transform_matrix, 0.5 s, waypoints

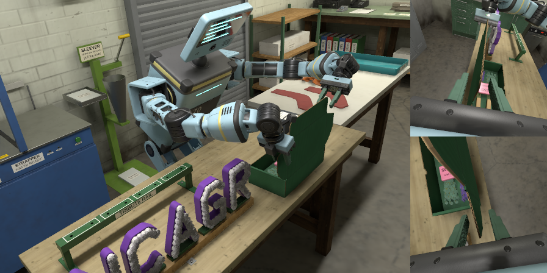R 665 -188 190, 0 41 -91, 100 -1 0, 40. L 663 128 285, 0 -87 -49, -100 -1 1, 40. Base. Camera 1174 -1063 829, -62 63 -47, 74 67 -7
right matrix: 0.009 1.000 0.003 0.665 0.913 -0.009 0.409 -0.188 0.409 -0.001 -0.913 0.190; gripper: 0.040
left matrix: 0.008 -1.000 0.002 0.663 -0.492 -0.005 -0.871 0.128 0.871 0.006 -0.492 0.285; gripper: 0.040
base: 0.000 0.000 0.000

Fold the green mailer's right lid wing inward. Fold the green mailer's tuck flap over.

right matrix: 0.009 1.000 0.004 0.665 0.912 -0.010 0.409 -0.188 0.409 0.000 -0.912 0.189; gripper: 0.000
left matrix: 0.008 -1.000 0.003 0.663 -0.491 -0.006 -0.871 0.128 0.871 0.006 -0.491 0.285; gripper: 0.000
